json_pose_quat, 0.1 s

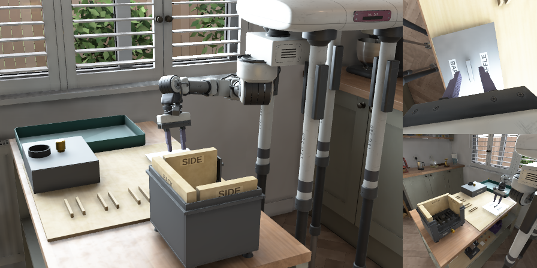R 480 -127 74, -2 27 -96, 100 8 0, 41. Base. Camera 957 1464 711, -32 -89 -33, -94 33 1
{"arm": {"position": [0.480, -0.127, 0.074], "rotation": [0.097, -0.671, -0.729, -0.092], "gripper": 0.041}, "base": [0.000, 0.000, 0.000]}

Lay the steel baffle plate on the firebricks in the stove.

{"arm": {"position": [0.479, -0.128, 0.072], "rotation": [0.097, -0.672, -0.729, -0.088]}}
